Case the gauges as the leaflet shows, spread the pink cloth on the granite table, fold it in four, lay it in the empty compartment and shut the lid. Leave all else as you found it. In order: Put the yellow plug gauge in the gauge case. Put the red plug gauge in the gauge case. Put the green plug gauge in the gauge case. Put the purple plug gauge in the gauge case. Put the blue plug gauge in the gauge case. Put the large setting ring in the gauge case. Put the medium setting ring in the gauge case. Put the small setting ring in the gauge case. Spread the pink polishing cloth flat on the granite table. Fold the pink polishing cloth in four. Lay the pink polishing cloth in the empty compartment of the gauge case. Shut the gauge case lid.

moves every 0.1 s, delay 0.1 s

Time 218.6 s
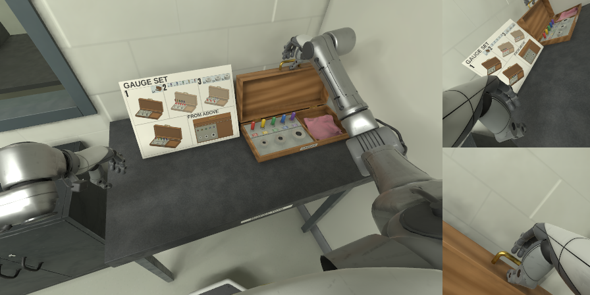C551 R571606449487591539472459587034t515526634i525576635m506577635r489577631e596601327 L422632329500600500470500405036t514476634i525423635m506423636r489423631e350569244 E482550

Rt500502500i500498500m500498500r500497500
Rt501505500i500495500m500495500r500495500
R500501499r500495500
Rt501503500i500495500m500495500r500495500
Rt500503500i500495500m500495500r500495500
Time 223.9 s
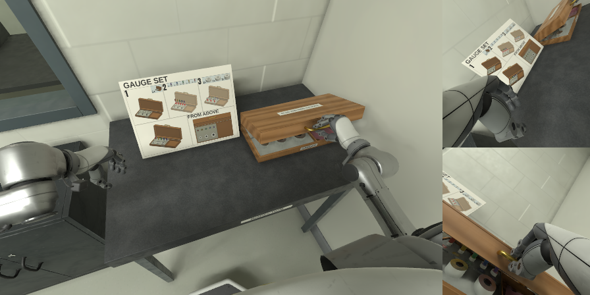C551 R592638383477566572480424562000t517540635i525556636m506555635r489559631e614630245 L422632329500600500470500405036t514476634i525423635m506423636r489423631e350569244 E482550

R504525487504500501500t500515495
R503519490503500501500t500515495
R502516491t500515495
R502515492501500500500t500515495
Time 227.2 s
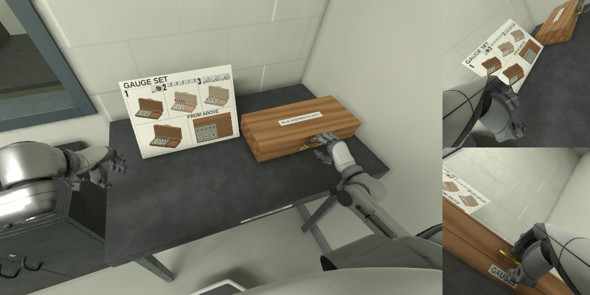C551 R594654376476559577483419556030t515527635i525574636m506574636r488574631e622623240 L422632330500600500470500405036t514476634i525423635m506423636r489423631e350569245 E482550

R498461479491497497500t498490500i500510500m500510500r500510500
R494456485488497496500t498489500i500511500m500511500r500511500e493503489
R492456489487496495500i500508500m500508500r500508500e498502499
R492457490487496495500e510493508
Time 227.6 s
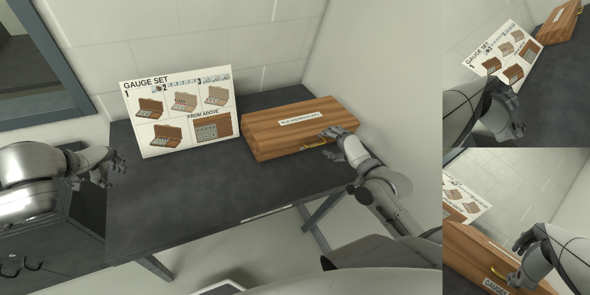C550 R593638368476569568477428566050t513518635i525584636m506584636r488584631e621622231 L422632330500600500470500405036t514476634i525423635m506423636r489423631e350570246 E482550

R493465491489497496500
R496475493492498497500
R498486496
R499494498499499500500
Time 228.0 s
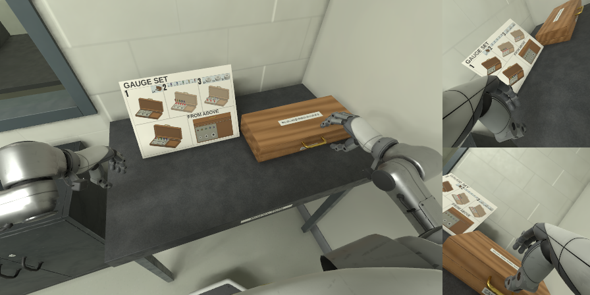C551 R590624364478581554470442575058t513514635i525588636m506588636r488589631e626617234 L422632330500600500470500405036t514476634i525423635m506423636r489423631e350569245 E482550

hold
hold
hold
hold
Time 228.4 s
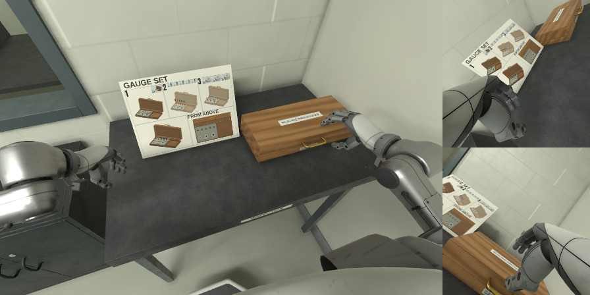C551 R590622363477582553469442576058t512514635i525588636m506588636r488589631e627616235 L422632330500600500470500405036t514476634i525423635m506423636r489423631e350569245 E482550

R500500499
hold
R500500500
hold
hold
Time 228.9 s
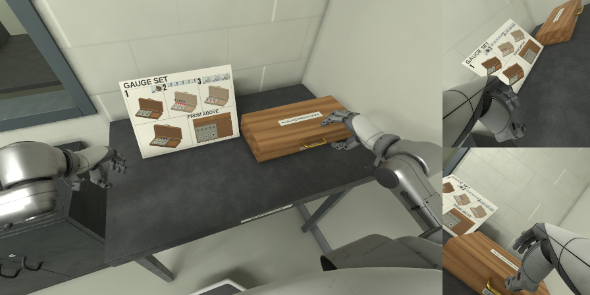C550 R590623364477582553469442576058t512514635i525588636m506588636r488589631e627616235 L422632330500600500470500405036t514476634i525423635m506423636r489423631e350569245 E482550

hold
hold
hold
hold
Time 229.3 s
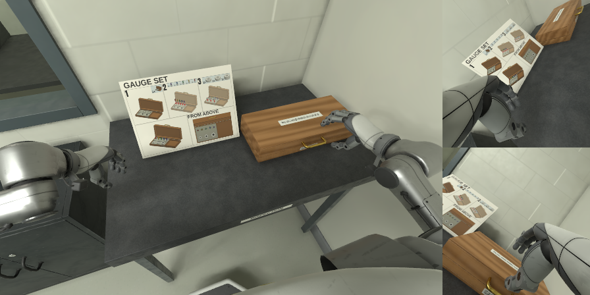C551 R590623364477582553469442576058t512514635i525588636m506588636r488589631e627616235 L422632330500600500470500405036t514476634i525423635m506423636r489423631e350569245 E482550

hold
hold
hold
hold
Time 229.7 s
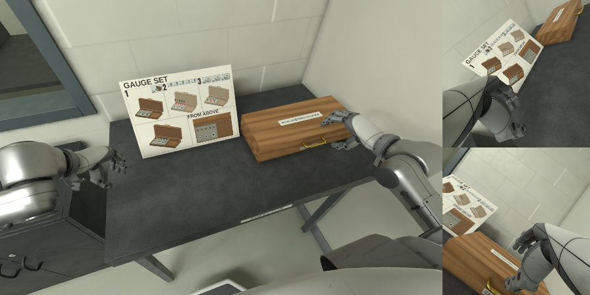C551 R590623364477582553469442576058t512514635i525588636m506588636r488589631e627616235 L422632330500600500470500405036t514476634i525423635m506423636r489423631e350569245 E482550

done
